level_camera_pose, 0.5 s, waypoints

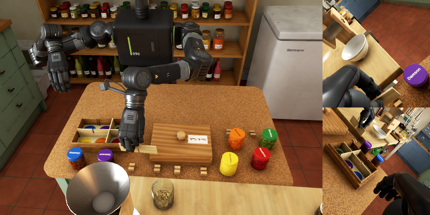R -410 593 837, 4 99 -13, 28 -14 -95, 60, tips 14 9 124, 21 84 125, 4 84 125, -13 85 122, -28 87 109. L -122 620 526, 1 100 3, 20 -4 98, 0, tips 14 -41 124, 22 -54 126, 5 -53 125, -10 -43 56, -22 -41 51. Base. Camera 1590, -2 66 75, 100 3 0
R397648459504599487528486405060t500500500i500500500m500500500r500500500l500500500 L470655382501600503520496598000t500500500i500500500m500500500r500500500l500500500 B500500500

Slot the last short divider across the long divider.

R397648459504599487527486405060t500501500r500499500 L460653391502600503550497587000t505472486i498516493m501514492l501501501 B501500500
